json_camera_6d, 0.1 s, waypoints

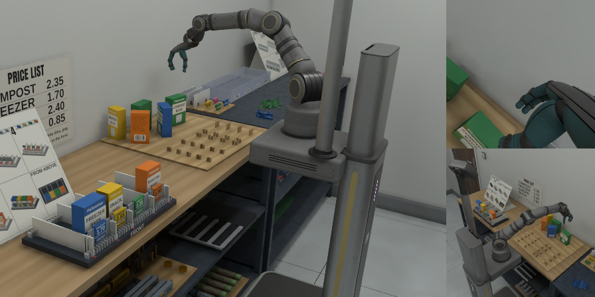R -180 -321 2191, -3 94 35, -84 -22 50, 47, tips 12 9 105, 18 68 106, 3 70 105. Base. Camera 757, 6 -93 -36
{"arm": {"position": [-0.180, -0.321, 2.191], "rotation": [-0.541, 0.276, -0.794, -0.840, -0.216, 0.497], "gripper": 0.047, "thumb": [0.012, 0.009, 0.105], "index": [0.018, 0.068, 0.106], "middle": [0.003, 0.070, 0.105]}, "base": [0.000, 0.000, 0.000]}

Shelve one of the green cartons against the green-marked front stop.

{"arm": {"position": [-0.185, -0.291, 2.207], "rotation": [-0.559, 0.270, -0.784, -0.829, -0.180, 0.529], "gripper": 0.051, "thumb": [0.012, 0.007, 0.104], "index": [0.017, 0.071, 0.105], "middle": [0.003, 0.071, 0.105]}, "base": [0.000, -0.001, 0.000]}
